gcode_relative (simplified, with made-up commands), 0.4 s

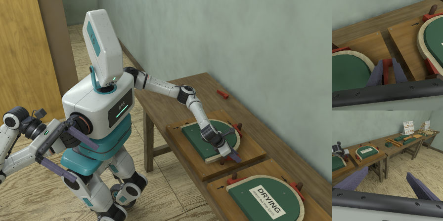R 242 -387 403, 86 11 -50, 8 -99 -8, 128. L 678 196 64, 53 39 -75, 59 -81 -1, 30. Base. Camera 744 -891 1157, -31 72 -62, 91 41 3

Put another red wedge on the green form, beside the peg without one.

T2 G91 G1 X-7.1 Y-5.6 Z-6.0 A0.0 B0.0 C0.0 S44.9
